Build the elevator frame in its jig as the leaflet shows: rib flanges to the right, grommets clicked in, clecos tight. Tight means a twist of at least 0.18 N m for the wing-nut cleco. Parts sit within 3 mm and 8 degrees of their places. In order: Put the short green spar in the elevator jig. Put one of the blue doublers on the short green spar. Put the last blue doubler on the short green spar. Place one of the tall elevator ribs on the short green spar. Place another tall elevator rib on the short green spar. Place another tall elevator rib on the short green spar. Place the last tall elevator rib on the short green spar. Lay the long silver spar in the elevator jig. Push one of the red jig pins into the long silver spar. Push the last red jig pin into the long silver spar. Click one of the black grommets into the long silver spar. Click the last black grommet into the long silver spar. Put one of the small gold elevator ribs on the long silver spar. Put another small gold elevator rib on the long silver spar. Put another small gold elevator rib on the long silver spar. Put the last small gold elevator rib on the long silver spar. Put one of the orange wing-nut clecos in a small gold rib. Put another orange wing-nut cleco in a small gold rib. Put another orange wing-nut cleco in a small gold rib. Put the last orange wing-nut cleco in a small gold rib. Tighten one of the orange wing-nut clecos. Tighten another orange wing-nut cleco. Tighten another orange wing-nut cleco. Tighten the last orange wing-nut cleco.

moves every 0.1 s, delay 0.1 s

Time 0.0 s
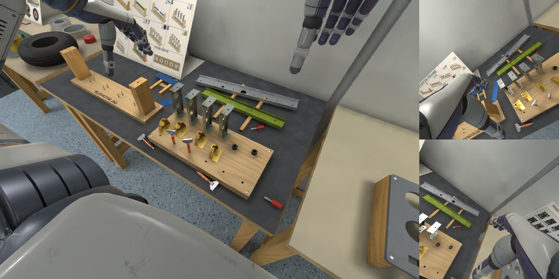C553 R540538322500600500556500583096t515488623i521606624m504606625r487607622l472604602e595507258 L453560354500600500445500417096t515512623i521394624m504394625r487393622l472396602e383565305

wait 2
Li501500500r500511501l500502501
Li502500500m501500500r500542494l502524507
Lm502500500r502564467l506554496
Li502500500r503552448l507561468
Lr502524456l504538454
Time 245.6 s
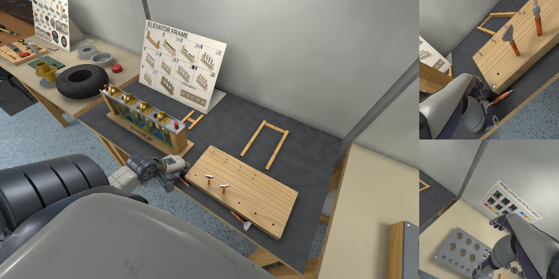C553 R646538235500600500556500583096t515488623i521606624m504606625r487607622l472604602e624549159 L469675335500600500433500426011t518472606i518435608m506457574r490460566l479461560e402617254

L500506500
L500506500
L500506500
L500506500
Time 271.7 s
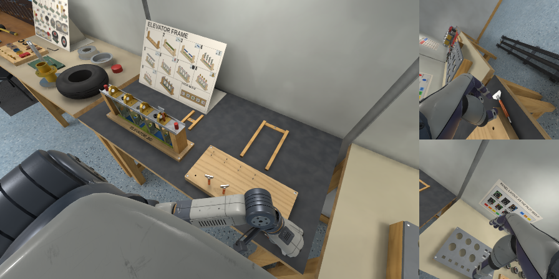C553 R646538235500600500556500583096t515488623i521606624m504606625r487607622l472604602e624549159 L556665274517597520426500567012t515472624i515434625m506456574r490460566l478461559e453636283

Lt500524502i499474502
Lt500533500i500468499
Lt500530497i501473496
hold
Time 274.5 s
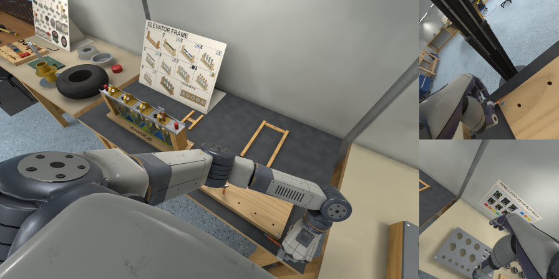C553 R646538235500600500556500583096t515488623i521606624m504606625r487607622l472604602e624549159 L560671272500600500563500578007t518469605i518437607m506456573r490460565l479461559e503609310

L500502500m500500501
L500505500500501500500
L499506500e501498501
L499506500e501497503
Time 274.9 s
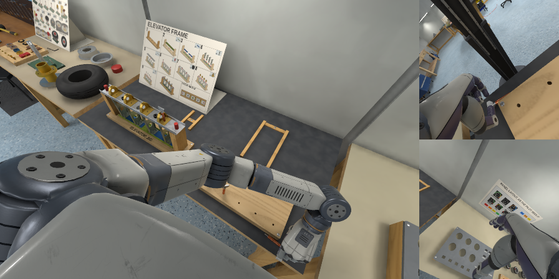C553 R646538235500600500556500583096t515488623i521606624m504606625r487607622l472604602e624549159 L560672272500600500563500578011t518471607i517435608m506456574r490460566l479461559e503609310

L500506500e501497502
L500506500e501498500
L500505500499500499500e501498501
L500506500
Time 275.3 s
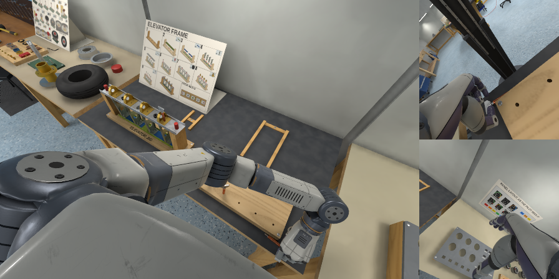C553 R646538235500600500556500583096t515488623i521606624m504606625r487607622l472604602e624549159 L560674272500600500563500577011t518471607i517434608m506456574r490460566l479461559e504608310

L500506500500500500500
L500505500
L500506500
L500506500
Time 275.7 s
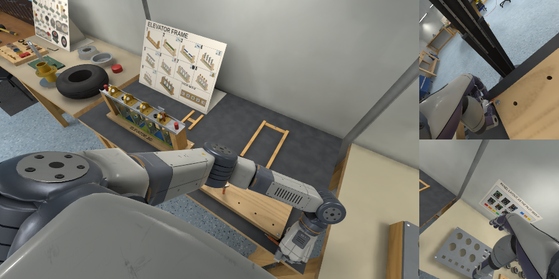C553 R646538235500600500556500583096t515488623i521606624m504606625r487607622l472604602e624549159 L560677272500600500563500577011t518471607i517434608m506456574r490460566l479461559e504608310

L500506500
L500505500
L500500500
hold
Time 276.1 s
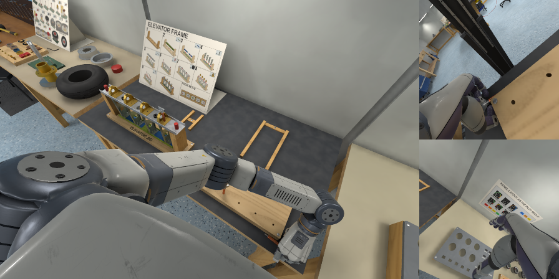C553 R646538235500600500556500583096t515488623i521606624m504606625r487607622l472604602e624549159 L560679272500600500563500577011t518471607i518435607m506456574r490460566l479461559e505608309

hold
hold
hold
hold
Lt500499500i500501500
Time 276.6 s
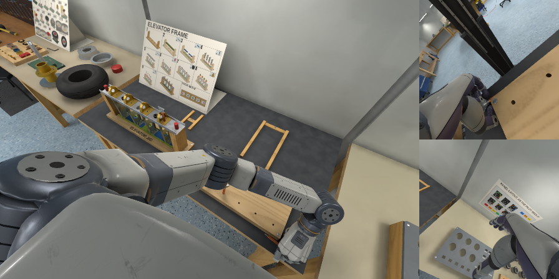C553 R646538235500600500556500583096t515488623i521606624m504606625r487607622l472604602e624549159 L560678272500600500563500577011t518472607i517435608m506456574r490460566l479461559e504608309

Lt500495500i501505500
hold
Li501505500
Li500505500
Lt500499500i500505500
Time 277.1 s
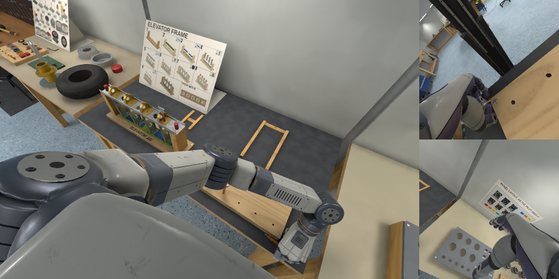C553 R646538235500600500556500583096t515488623i521606624m504606625r487607622l472604602e624549159 L560679272500600500563500577003t518467607i519440608m506456574r490460566l479461559e504608309

Lt500502500i500505500
Lt500503500i501505500
Li501505500
Lt500499499i500501499
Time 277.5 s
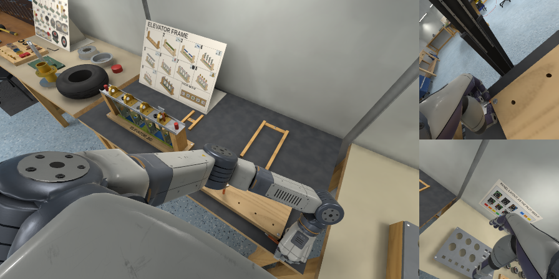C553 R646538235500600500556500583096t515488623i521606624m504606625r487607622l472604602e624549159 L560678272500600500563500577002t518468607i519445608m506456574r490460566l479461559e504608309

L500501500t500495498i500502498m500500498r500500499l500500499
Lm500500497r500500497l501500497
L500501500t500496499i500503499m500500497
L500501500t500497499m500500497r500500497
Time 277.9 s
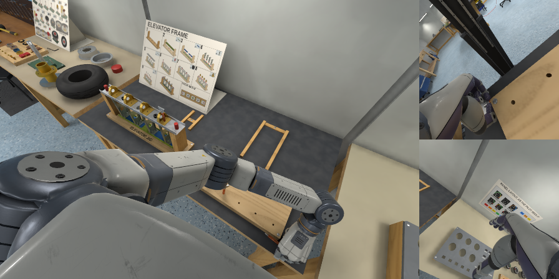C553 R646538235500600500556500583096t515488623i521606624m504606625r487607622l472604602e624549159 L560679272500600500563500577000t518466606i519446607m506456572r490460564l479461558e504609309

Lm500500497r500500497l500500498
Lm500500497l500500498
Li501503499m500500497r500500497l500500498
Lm500500497l500499498
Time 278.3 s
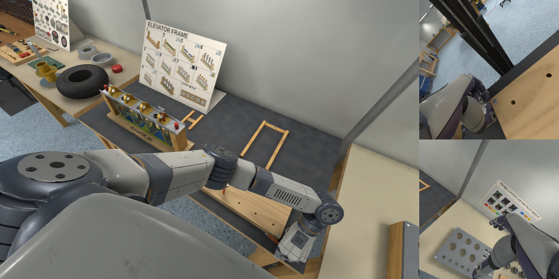C553 R646538235500600500556500583096t515488623i521606624m504606625r487607622l472604602e624549159 L560679272500600500563500577000t518465606i519446607m506456568r490460561l479461555e505608309

hold
Lm500499498r500499498l500499498
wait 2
L500498500t500495498i501506497m500500499r499499499l500499499
L500493500t500494497i501507496
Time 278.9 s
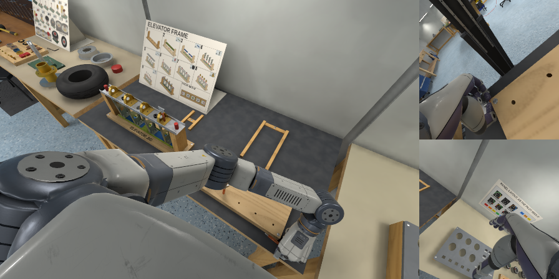C553 R646538235500600500556500583096t515488623i521606624m504606625r487607622l472604602e624549159 L560679272500600500563500577000t518465606i520446608m506455565r490459558l478460552e505609309

L500486501t500492497i501508496m500500498
L501481501r500499499
L503474502i501508495
L506465503r500499499l500500499e505485512
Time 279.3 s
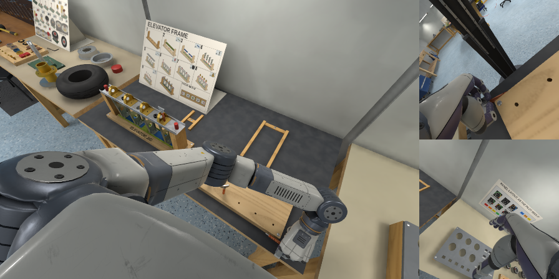C553 R646538235500600500556500583096t515488623i521606624m504606625r487607622l472604602e624549159 L560673272500600500563500577000t518464606i520446608m506455563r490458557l478459552e504607311

L508460504e509476516
L508459503e510475514
L507464502e508478511
L505472501t501496498i500506497r500499499e507479509
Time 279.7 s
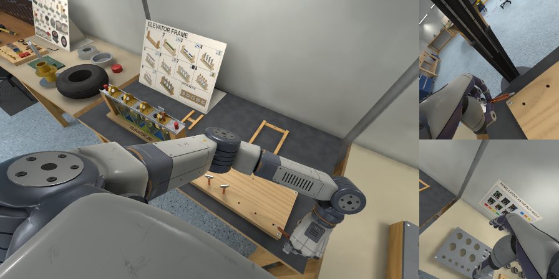C553 R646538235500600500556500583096t515488623i521606624m504606625r487607622l472604602e624549159 L563657273500600500563500577000t517464606i520447608m506455563r490457556l478459551e507599317

L502483501t500498499i499504498e505484507
L501493501m500500501r500500501l501500501
L500499500
Lt501497498m500500502
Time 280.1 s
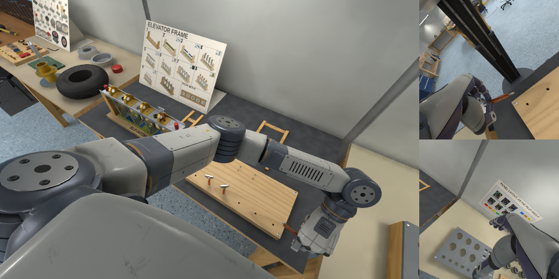C553 R646538235500600500556500583096t515488623i521606624m504606625r487607622l472604602e624549159 L564650274500600500563500577000t517465607i519447608m506455563r490457556l478459551e509593320

hold
Lt501496498i501504497 B500503502
B500512506
Lm500500499 B500525512
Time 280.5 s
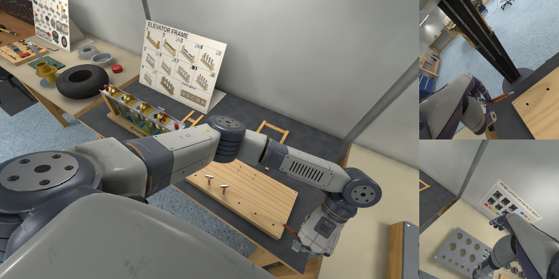C553 R646539235500600500556500583096t515488623i521606624m504606625r487607622l472604602e623549159 L564650274500600500563500577000t517465606i519447608m507455565r490457557l478459552e508593320

B500537518
Li501505497r500500499 B501547524
Lt501495498m500500499l500500499 B502556528
B503562530
